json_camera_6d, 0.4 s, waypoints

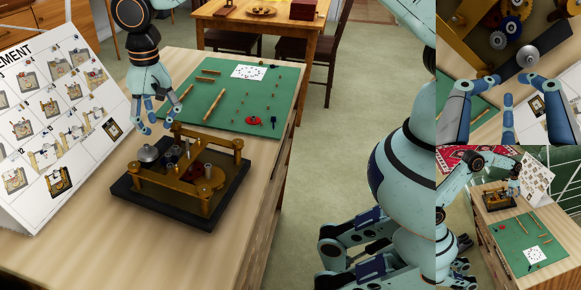R -142 -50 733, 3 81 59, -100 -2 8, 37, tips 0 -24 145, 24 14 146, -24 14 147. Base. Camera 500, -1 -79 -61
{"arm": {"position": [-0.142, -0.050, 0.733], "rotation": [-0.072, 0.591, -0.803, -0.997, -0.017, 0.078], "gripper": 0.037, "thumb": [0.000, -0.024, 0.145], "index": [0.024, 0.014, 0.146], "middle": [-0.024, 0.014, 0.147]}, "base": [0.000, 0.000, 0.000]}

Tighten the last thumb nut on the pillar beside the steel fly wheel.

{"arm": {"position": [-0.126, -0.060, 0.748], "rotation": [0.089, 0.593, -0.801, -0.996, 0.078, -0.053], "gripper": 0.040, "thumb": [0.000, -0.028, 0.147], "index": [0.024, 0.014, 0.147], "middle": [-0.024, 0.014, 0.146]}, "base": [0.000, 0.000, 0.000]}
